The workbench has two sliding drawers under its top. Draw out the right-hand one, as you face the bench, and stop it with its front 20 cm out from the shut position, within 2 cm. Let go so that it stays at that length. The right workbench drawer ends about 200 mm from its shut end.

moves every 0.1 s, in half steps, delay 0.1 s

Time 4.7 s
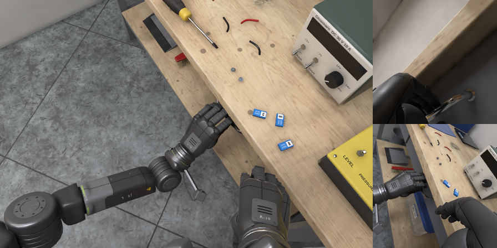C568 R521635263500600500525500597096t515488623i521606624m504606625r487607622l472604602e567620191 L524673322574526563480597483010t515467624i521443626m504441625r488440622l472439609e417657260

Lt500496500i500506500m500505500r500501500l500506500
L498498499t500496500i500505500m500505500r500500499l500506500
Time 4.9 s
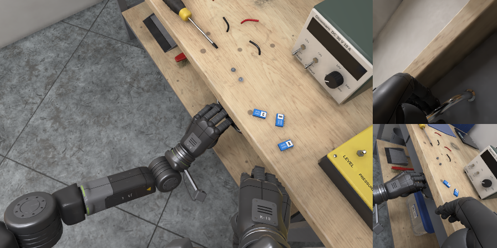C568 R521635263500600500525500597096t515488623i521606624m504606625r487607622l472604602e567620191 L524673322574526563480597483005t515465624i521446626m504444625r487440622l472442609e417657260

Lt500495500m500505500l501505500
Lt500495500i500503499m500504500
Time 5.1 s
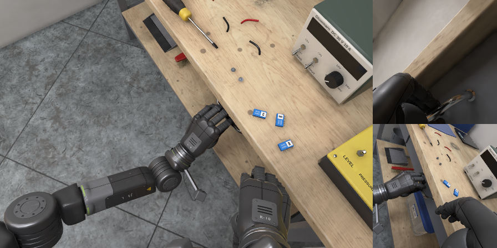C568 R521635263500600500525500597096t515488623i521606624m504606625r487607622l472604602e567620191 L524673322574526563480597483001t515462624i521446627m504447626r487440622l472446609e417657260

Lt500495500
Lt501493498i499509497m500502499l500502500
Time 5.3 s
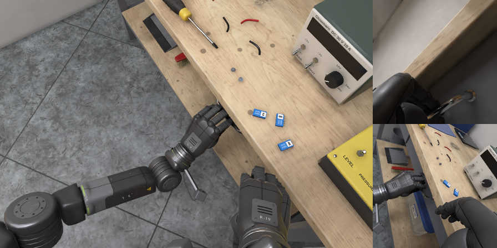C568 R521635263500600500525500597096t515488623i521606624m504606625r487607622l472604602e567620191 L524673322574526563480597483000t515460625i521447626m504449626r487440621l472446610e417657260

Lt502478490i498516494m500505497r500502499l500502499
Lt505465480i497524489m501509494r501504498l501503499
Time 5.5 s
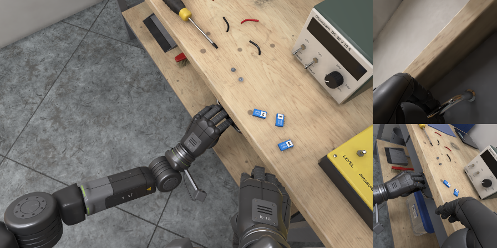C568 R521635263500600500525500597096t515488623i521606624m504606625r487607622l472604602e567620191 L524673322573526563480597483000t515459624i520447626m504450625r487440621l472446610e417657260

Lt506462476i498527486m501510494r501505498l501503499
L493500497i498527486
